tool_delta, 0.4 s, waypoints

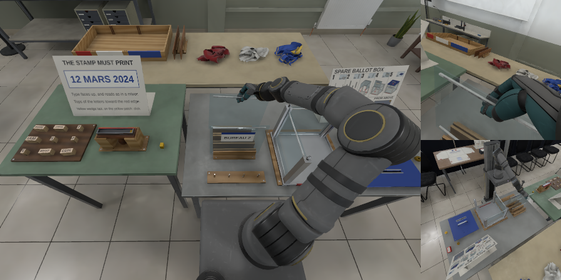R 124 528 565, -50 86 5, -2 -7 100, 0, tips 14 34 104, 17 45 105, 4 44 105. Base. Head 0 56. Camera 819, 0 83 56, 100 0 0

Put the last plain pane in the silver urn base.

R552507361499500502500t502518492i500490496m500493497 B500500500
